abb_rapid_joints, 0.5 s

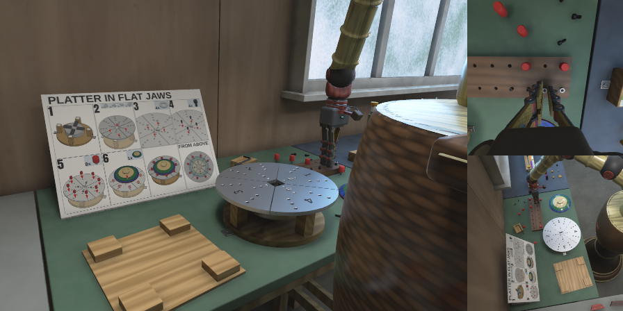R joints 28 68 -1 79 0 33 -38, 648 -323 865, -1 0 -100, 17 -99 0, 9. Torso joints 409. Camera -98 412 1202, 85 -43 -32, -44 -90 3
MoveAbsJ [27.7,68.3,-0.6,79.1,0.1,33.3,-37.6], vmax, fine, tool0;
g_MoveTo 9.2;
Set_torso [409.1];

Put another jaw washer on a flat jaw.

MoveAbsJ [25.8,58.3,0.3,87.5,-0.5,34.0,-40.7], vmax, fine, tool0;
g_MoveTo 9.0;
